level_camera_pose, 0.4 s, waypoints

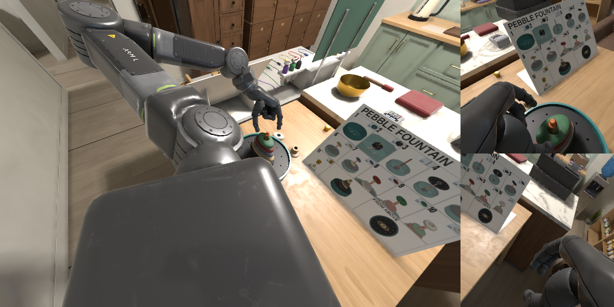R 426 302 -265, -8 99 12, 82 0 57, 30, tips 15 24 124, 24 69 125, 6 70 125, -10 40 66, -22 40 60. L 124 391 368, 5 88 -46, -99 -3 -16, 37, tips 16 -17 124, 15 -94 126, 6 -43 66, -10 -42 58, -22 -41 53. Base. Head 75 56. Camera 605, 0 83 55, 100 0 0
R607575184492599512582500557030t500500500i500500500m500500500r500500500l500500500 L531598342505588454401497484037t500500500i500500500m500500500r500500500l500500500 B500500500 E500500

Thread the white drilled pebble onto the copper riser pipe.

R607576184492599512582500557030t500499500 L546601361508592462403498477045t499510500i500504499m500500508r500502506l501502506
